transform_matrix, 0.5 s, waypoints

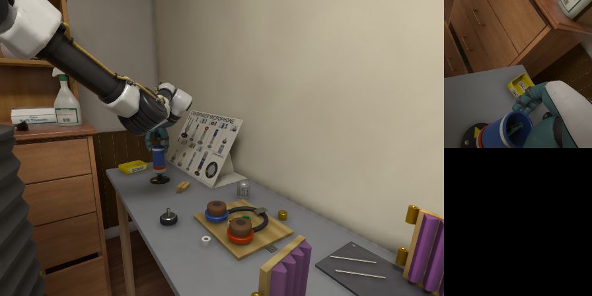R 493 -460 139, 0 0 -100, 64 77 0, 52, tips 15 13 124, 24 81 125, 6 81 125, -10 41 66, -22 39 60. Base. Camera -488 -397 402, 91 -32 -26, -32 -95 2
matrix: -0.767 0.641 0.000 0.493 0.641 0.767 -0.003 -0.460 -0.001 -0.002 -1.000 0.139; gripper: 0.052; thumb: 0.015 0.013 0.124; index: 0.024 0.081 0.125; middle: 0.006 0.081 0.125; ring: -0.010 0.041 0.066; little: -0.022 0.039 0.060
base: 0.000 0.000 0.000

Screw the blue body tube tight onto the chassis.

matrix: -0.740 0.672 -0.002 0.494 0.672 0.740 0.001 -0.460 0.002 -0.001 -1.000 0.139; gripper: 0.043; thumb: 0.015 0.018 0.124; index: 0.024 0.076 0.125; middle: 0.006 0.076 0.125; ring: -0.010 0.041 0.065; little: -0.021 0.039 0.060
base: 0.000 0.000 0.001
